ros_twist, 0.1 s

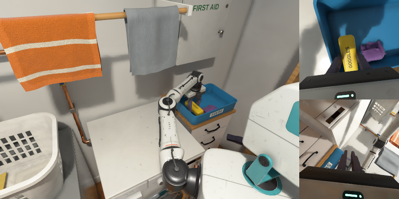R 389 2 152, 30 93 -21, -36 31 88, 16. L 640 195 100, 9 -10 -99, 67 -72 14, 54. Base. Camera -250 248 808, 76 23 -60, 29 -96 1

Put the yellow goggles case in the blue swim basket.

right_twist: {linear: {x: 0.000, y: 0.000, z: 0.000}, angular: {x: 0.00, y: 0.00, z: 0.00}}
right_gripper: {position: 0.016}
left_twist: {linear: {x: 0.007, y: -0.006, z: -0.120}, angular: {x: 0.00, y: 0.00, z: 0.00}}
left_gripper: {position: 0.044}
cmd_vel: {linear: {x: 0.000, y: 0.000}, angular: {z: 0.00}}
